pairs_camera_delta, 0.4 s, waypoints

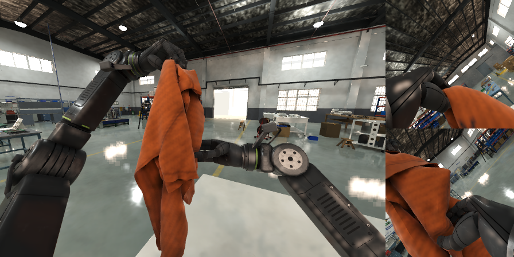R 3 54 310, -93 7 -37, -37 -17 91, 36, tips 12 15 104, 18 64 105, 4 63 105, -10 64 102, -23 66 92. L -29 -145 305, 77 61 -17, -54 78 33, 0, tips 14 -32 105, 19 -44 106, 4 -42 106, -10 -38 103, -24 -40 92. Base. Head 28 10. Camera 1423, 0 -98 -18

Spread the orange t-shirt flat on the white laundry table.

R: position x=+0 y=+0 z=+0 grip=-15 thumb thumb_x=+0 thumb_y=+8 thumb_z=+0 index index_x=+0 index_y=-8 index_z=+0 middle middle_x=+0 middle_y=-7 middle_z=+0 ring ring_x=+0 ring_y=-9 ring_z=+0 little little_x=+0 little_y=-9 little_z=+0 | L: position x=+0 y=+0 z=+0 thumb thumb_x=+5 thumb_y=-39 thumb_z=-24 index index_x=-4 index_y=+24 index_z=-13 middle middle_x=+0 middle_y=+13 middle_z=-7 ring ring_x=+0 ring_y=-1 ring_z=+0 little little_x=+0 little_y=+0 little_z=+0 | base forward=+0 left=+0 turn_left=+0.0
